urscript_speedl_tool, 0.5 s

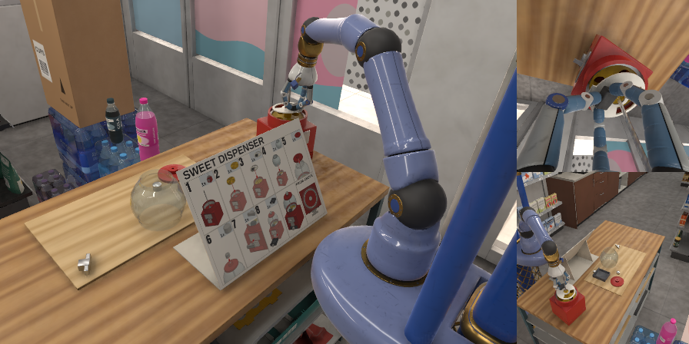R 154 545 1208, -9 99 12, -59 -15 79, 23, tips 0 -11 141, 23 6 145, -23 6 145. Base. Camera 766, 3 56 83, 100 -5 0

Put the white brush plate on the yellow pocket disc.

speedl(in_tool([0.000, -0.001, 0.009, 0.00, 0.00, 0.00]), a=5)
rq_move(240)
set_thumb([0.000, 0.000, 0.000])
set_index([0.000, 0.000, 0.000])
set_middle([0.000, 0.000, 0.000])
set_base([0.000, 0.000, 0.000])
